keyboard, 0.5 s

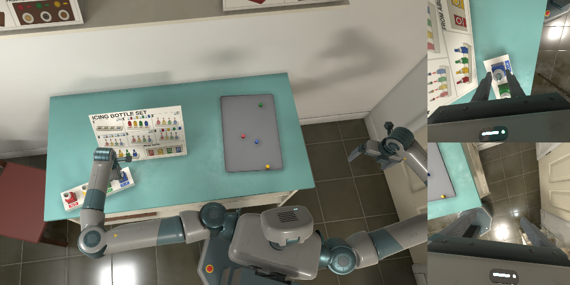R 671 1339 438, 0 100 0, 96 0 -27, 128. L -414 1554 443, 0 100 0, 28 0 -96, 41. Base. Camera 1659, 2 93 36, 100 -2 0

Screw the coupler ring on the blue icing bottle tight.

L> a1 q1 x14
